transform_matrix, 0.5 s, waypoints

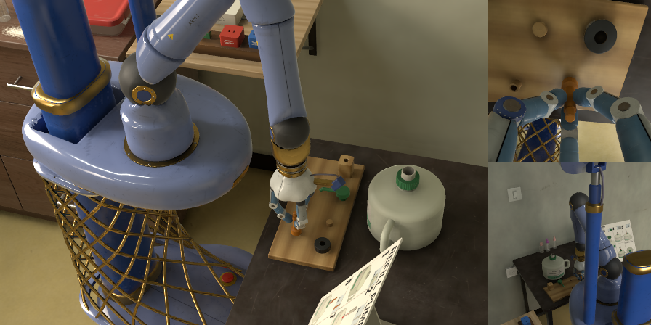R 359 32 62, 1 0 -100, -17 -99 0, 8, tips 0 -12 146, 11 6 147, -11 6 147. Base. Camera 932 -885 1328, -42 56 -71, 85 53 -9
matrix: 0.986 -0.168 0.005 0.359 -0.168 -0.986 -0.004 0.032 0.006 0.003 -1.000 0.062; gripper: 0.008; thumb: 0.000 -0.012 0.146; index: 0.011 0.006 0.147; middle: -0.011 0.006 0.147
base: 0.000 0.000 0.000

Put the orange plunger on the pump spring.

matrix: 0.986 -0.168 0.023 0.363 -0.168 -0.986 0.000 0.035 0.022 -0.004 -1.000 0.077; gripper: 0.000; thumb: 0.000 -0.002 0.142; index: -0.004 -0.002 0.138; middle: 0.004 -0.002 0.138
